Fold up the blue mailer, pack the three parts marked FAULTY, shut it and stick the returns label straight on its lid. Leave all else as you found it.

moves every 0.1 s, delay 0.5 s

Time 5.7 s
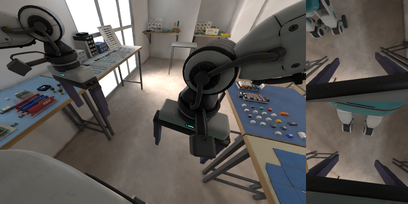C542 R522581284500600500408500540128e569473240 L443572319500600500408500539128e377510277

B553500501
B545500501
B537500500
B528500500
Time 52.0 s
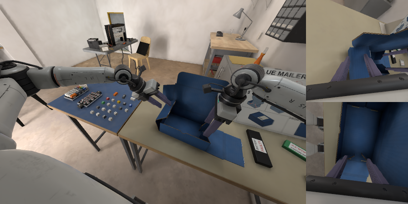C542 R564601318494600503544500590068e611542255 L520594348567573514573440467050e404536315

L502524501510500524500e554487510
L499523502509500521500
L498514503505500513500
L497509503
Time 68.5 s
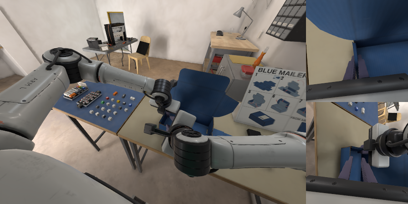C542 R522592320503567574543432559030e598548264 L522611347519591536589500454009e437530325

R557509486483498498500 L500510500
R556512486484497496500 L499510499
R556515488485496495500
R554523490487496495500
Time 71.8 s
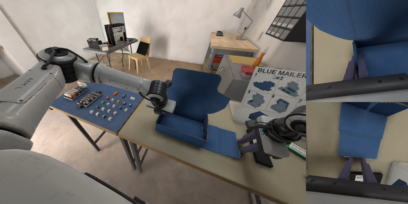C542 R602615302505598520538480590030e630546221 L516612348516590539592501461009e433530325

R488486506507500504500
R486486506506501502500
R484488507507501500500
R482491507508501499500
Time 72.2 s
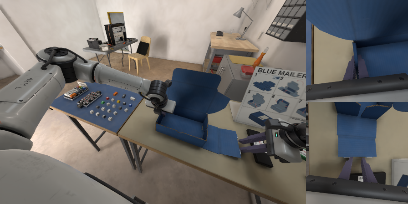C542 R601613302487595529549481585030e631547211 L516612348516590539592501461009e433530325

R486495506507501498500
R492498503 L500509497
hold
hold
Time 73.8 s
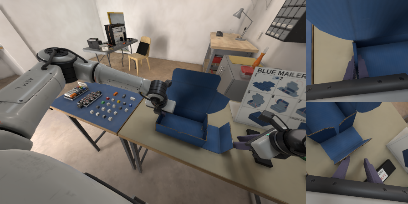C542 R594610306497589545592484537050e632549210 L516612349516591539592500461009e434530325

R500497514504502508500
R498494510506500511500
R496491509508499515500
R494490509508500518500
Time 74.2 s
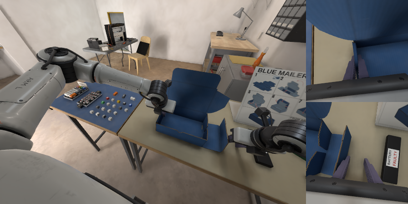C542 R591615308511591539593505464049e628555220 L516612349515591539593501463009e434530325

R493488510508500518500
R491485512508500517500
R488483513506500512500
R487480513504500507500e500496505
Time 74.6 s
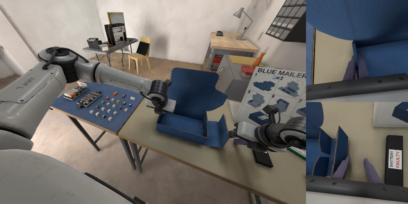C542 R592613312499590544590520461049e629556218 L516612349514591540594501465009e434530325

R484470513503500506500
R482462513503501506500
R474468515503500507500
R468481517503500507500
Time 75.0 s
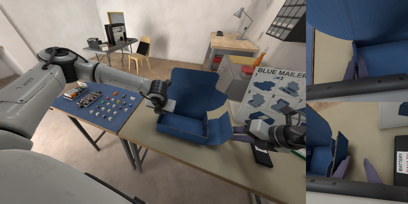C542 R588608315477581554581546465049e630556209 L516612349515591539593500464009e434530325

R471498515502500505500
R477511512
R486518508499500498500
R491520506497500493500
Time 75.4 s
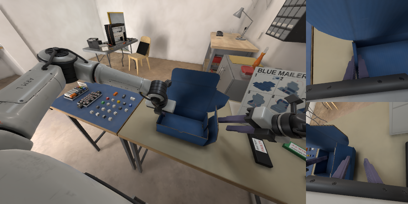C542 R582596320471577557577554466049e630554213 L516612348516591539593500463009e434530325

R491520505493500486500
R489520505490500479500
R492519505489500475500e478489550
R496519503489500475500e475486548
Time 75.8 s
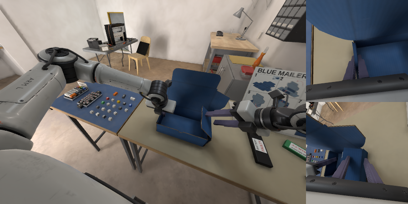C542 R569594327466573559574560468050e627557221 L516612348516591539593500463009e434530325

R498521501489500477500e472492542
R500520500491500480500e473495534
R501513500495500488500
R501505500498500496500
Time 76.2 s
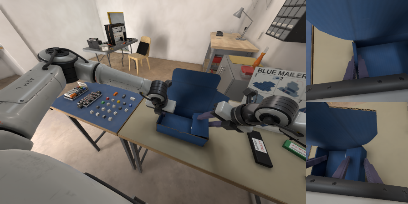C542 R565602329486585551585536463050e622557234 L516612348516591539593500463009e434530325

hold
R500501501
R501501500500500500490 L500508497498502500513
R508500497500498500490 L500504497
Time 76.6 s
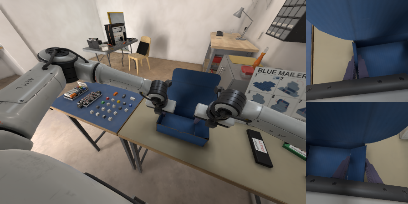C542 R564609329515591538592502460050e611553252 L517612348516591539593500463009e434530325

R515500495500497500490 L500500497
R513500496500498500490 L499499498499501501500
R505500498500499500460
L499500501500499500500
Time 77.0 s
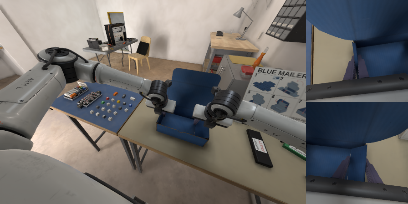C542 R564610329516591537592500460050e610552254 L516612348516591539593500463009e434530325

L499497501
L497482495500499500500
L495466487
L493459483
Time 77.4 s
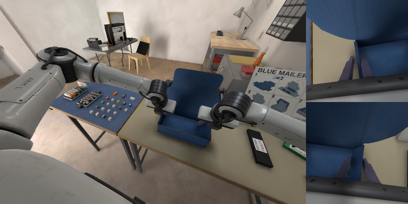C542 R568609327514591538593501463040e613552250 L517612347516591538592500462022e433529325

L493461483e492477494
L496477490e496484496
L499493497e500496499
hold
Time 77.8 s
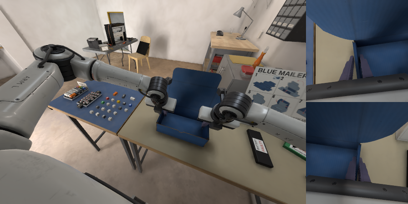C542 R569610327515591538593500463008e613552250 L516606346515591538593500463022e433528324

L500501500
R500500500500500500507 L500499498501502501497
R500504500 L504493492505511503500
R500507500 L508488484512521506500
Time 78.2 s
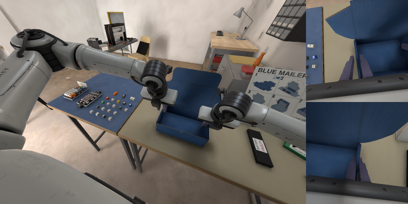C542 R569609327515591538593500463008e613552250 L513593340516591538593500463022e429520322

R500505500500500501500 L513490478519533510497
R500505499 L518495477523540512500e514488500
L517499481520536510497e513490499
L514499485516529508500
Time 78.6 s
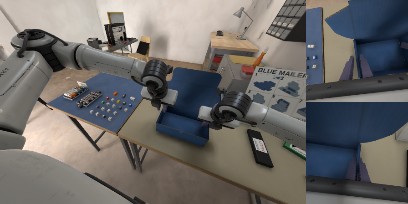C542 R569610327516591538593499463008e613552250 L514592340516591539592501460022e429520322

L512499486514525507497
L513499485514526508500
L519500480517532509497e512492498
L526501475520536510500e520491498
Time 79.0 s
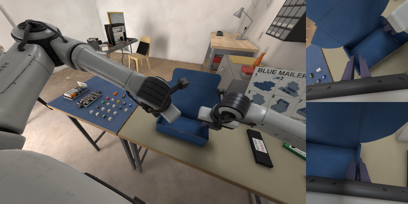C542 R569610327515591538593500463009e613553250 L520589330527580553559530425013e434515322

L535503474516528508497e535495498
L544505476509517505500e548500497
L549507479504508502500e554505495
L548509482501503501500e553509492
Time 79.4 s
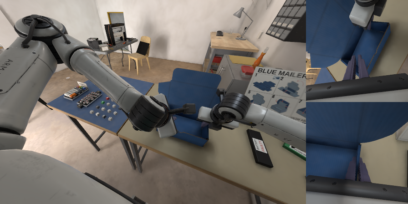C542 R569610327515591538593500463009e613553250 L526589324541571557520554418002e438513322

L542510487e543511491
L532511492e531513493
L517514496e517512497
R500506499 L504516500e507511500
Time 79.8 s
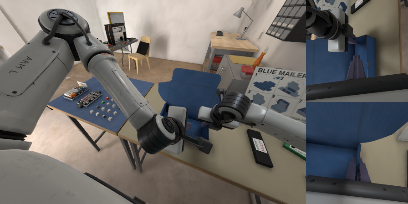C542 R569610327515591538593500463009e613553250 L543590313554565553485570430000e453510321

R500508499 L498516501e502510502
R500511499 L497519502
R500513499 L496523502
R499514499499500500507 L496525503
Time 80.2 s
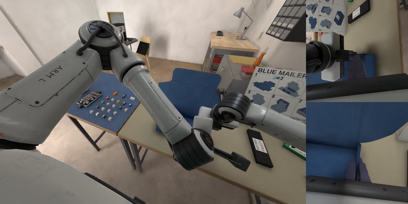C542 R569610327515591538593500463008e613553250 L559595308554565553484570431000e473515317

R499515499 L496523503
R500517499 L496521503
R500514499 L497507502
R500510499 L495493502
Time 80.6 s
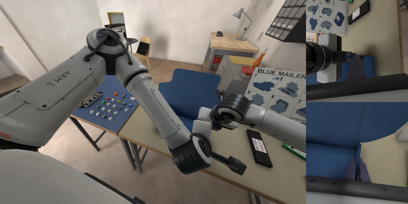C542 R569612328515591539593500463009e613553250 L560598308557562554486572432000e475518318

L481485504e480481502
L469483505e470480505
L476490504
hold
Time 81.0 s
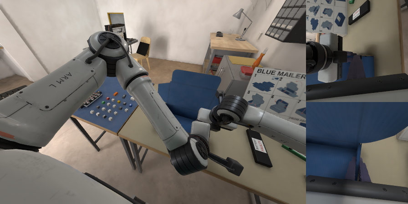C542 R569613328515591539593500463010e613554251 L560598308558561554487573432000e475520319

hold
hold
hold
hold
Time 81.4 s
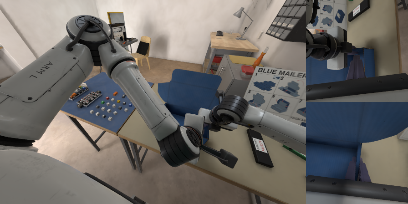C542 R569613327516591538593500463009e613554250 L550592309555565553484570431000e467513319

L500501501
L500502501
hold
L500501501
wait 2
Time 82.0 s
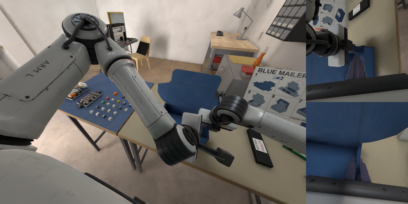C542 R569613327515591538593500463009e613554250 L550592309555565553484570431000e465512319

R499503499499501501540 L477499512494500504540
R498501498499501501540 L455497523487499508540e431483506
R498500498499501500540 L446495527484499509540e419482499
R499500499500500500540 L447494525484500509540e423485490
R501500500500500500540 L448493524484500509539e430491484
R500497499499500500540 L448492525485500509500e440498482
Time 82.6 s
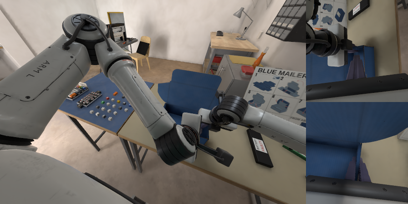C542 R569613327515591538593500463009e613554250 L550592309555565553484570431000e465512319

R497481493500500500533 L449489526486500511500
R494465486 L449485526488500512500
R493458482 L450482525490501513500
R496459480498500500500 L450479526491502514500
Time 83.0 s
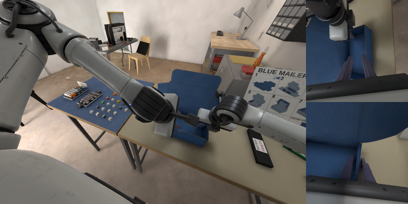C542 R568613327515591538592500462026e613554250 L531590318547579540478554419032e433506318

R512471475493501502500 L451477527492503515500e495494494
R531485470488501505500 L454478525493502514500
R545495469485501507500 L472487515495501510500
R552500472485501506500 L490496505
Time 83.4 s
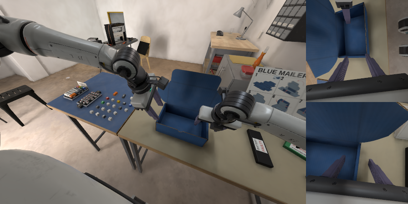C542 R567605324515591538593500462082e614550249 L506585331533592519471529409060e410507311

R556502480487501505500
R558502488490501504500
R558506493492501503500
R556513495492501502500
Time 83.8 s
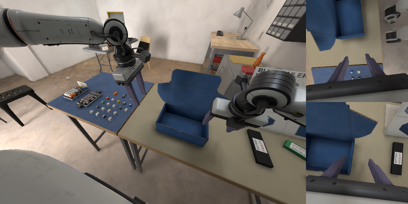C542 R572592313512595530592500462082e619544244 L485575342516599506464512407060e406506308

R553524495493500502500
R547530496495500502500
R529520498497501501500
R510507500
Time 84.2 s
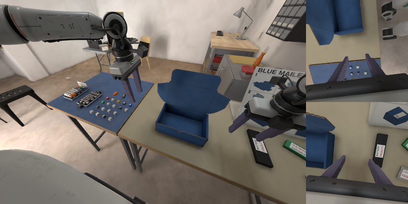C542 R596592304504599511592501460082e626543231 L482574343512599504463508407060e406506308

hold
hold
R501511501500499499500
R501521502
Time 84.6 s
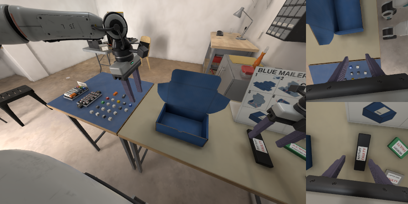C542 R619601302499600501592501460082e628545227 L482574343511599505463508407060e407505308

R501524502500499500500
R501522501
R500519501
R500516500
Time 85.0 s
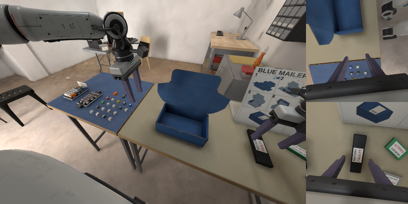C542 R621603302499600500591501459082e628545228 L482574343511599505463508407060e407505308

R500509500
hold
hold
R500500500500499500460
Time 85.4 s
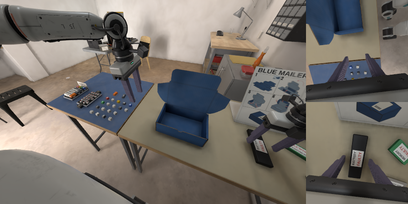C542 R622611302500600499592500461082e627549228 L482574343511599505463508407060e407505308

R500500500500499500460
R500500500500500500460
hold
R500500500500500500460
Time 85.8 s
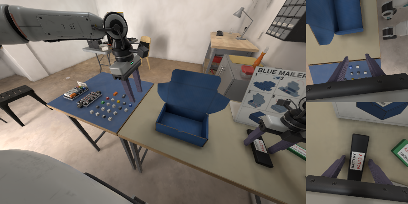C542 R622616302500600500592500461082e627550227 L482574343511599505463508407060e407505308

R500500500500500500460
R500497500500500500490
R499487500500500500490
R495474501501498500490e502487501
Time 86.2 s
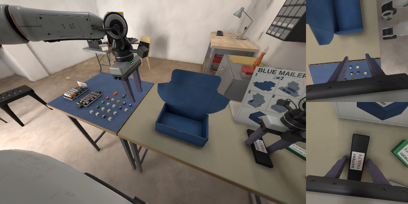C542 R622616302500600500592500461061e627550227 L482574343511599505463508407060e407505308

R484467501500492500500
R472466501500486500500
R457472502500480500500
R448477503500475500500
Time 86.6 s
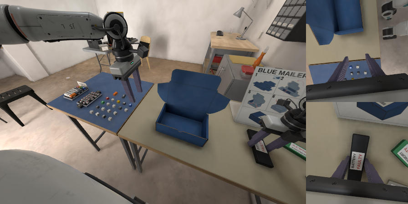C542 R622616302500600500592500461051e627550227 L482574343511599505463508407060e407505308

R443481503499473500500
R442482505500472500500
R443486508500472501500
R444489513500471501500e481485532
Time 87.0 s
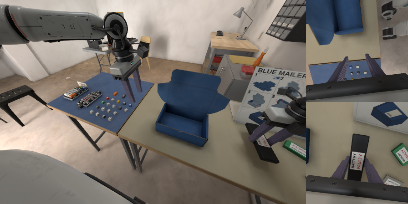C542 R613602303500600500597500476051e627545229 L482574343511599504463508407060e407505308

R445494520500470500500e475484536
R446497525500470500500e468492539
R446500528500470501500e463496539
R447501529501469501500
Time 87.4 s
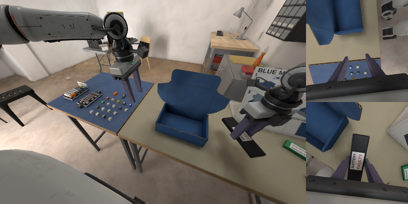C542 R588594305501600500598499518051e623543238 L482574343511599504463508407060e407505308

R448501528501470500500
R452505526501472500500
R463518520501479500500
R475531514501486501500
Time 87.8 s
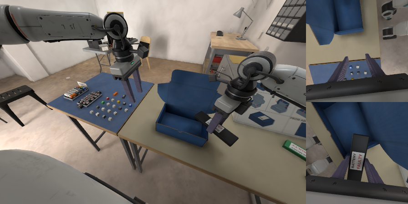C542 R564592314500600499580500560051e611538254 L482574343511599505463508407060e407505308

R488540508501493501500
R496542503
R500534500501500500500
R501523500
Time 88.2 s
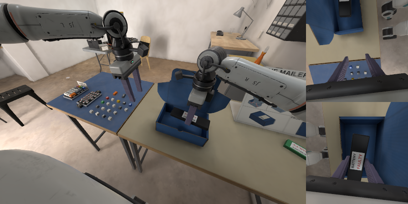C542 R542593325500600499547501588051e593536269 L483573343511599505463508407060e407505308

R501511500
hold
hold
R500500500500500500527
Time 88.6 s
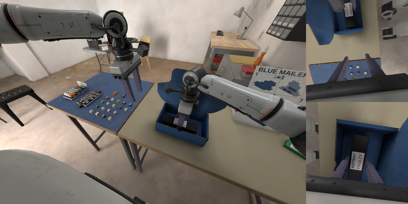C542 R537611328500600500538500592051e586544271 L482573343511599505463508407060e407505308

hold
hold
hold
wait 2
R501494500
